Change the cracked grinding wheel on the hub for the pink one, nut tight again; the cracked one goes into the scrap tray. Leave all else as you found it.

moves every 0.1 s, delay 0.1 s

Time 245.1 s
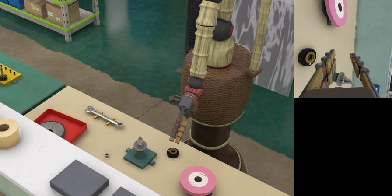C538 R537823599462541417483409463042e576695686

R550513479483489505500
R545517480484490504500
R539519480486491503500
R527521483488493503500
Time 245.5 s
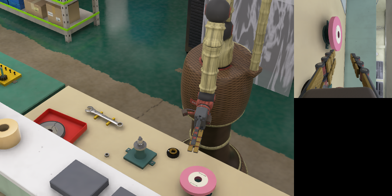C538 R556829590472519406495402482042e581713674

R516521486490495502500
R505518488
R500514489
R499506493
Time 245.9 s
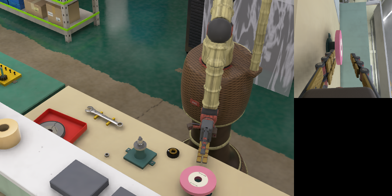C538 R564838583477506403499400495042e582730665

R500502499
hold
hold
hold
